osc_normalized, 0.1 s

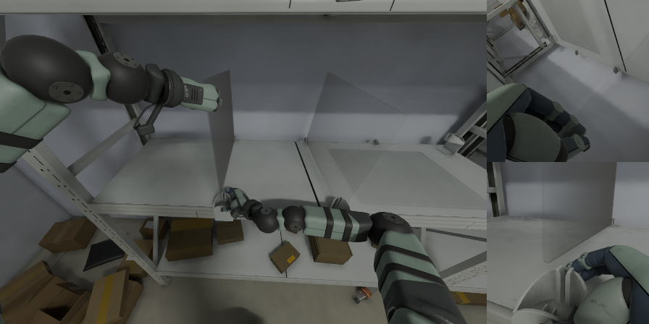R 521 24 1050, 25 76 -60, 97 -15 22, 46, tips 12 7 104, 20 67 106, 5 65 105, -9 36 46. L 569 34 1400, 93 -12 -35, 18 97 15, 0, tips 14 -32 104, 18 -43 105, 5 -41 105, -9 -39 102. Base. Head -6 39. Camera 138 -8 1547, 77 -8 -63, -10 -99 0

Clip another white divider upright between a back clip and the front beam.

[0.000, 0.000, 0.000, 0.000, 0.000, 0.000, 0.23, 0.000, 0.011, -0.007, 0.000, 0.000, 0.000, 0.000, 0.000, 0.000, 0.000, 0.000, 0.000, 0.000, 0.000, 0.000, 0.000, 0.000, 0.000, 1.00, 0.000, 0.000, 0.000, 0.000, 0.000, 0.000, 0.000, 0.000, 0.000, 0.000, 0.000, 0.000, 0.000, 0.000, 0.000, 0.000, 0.000]
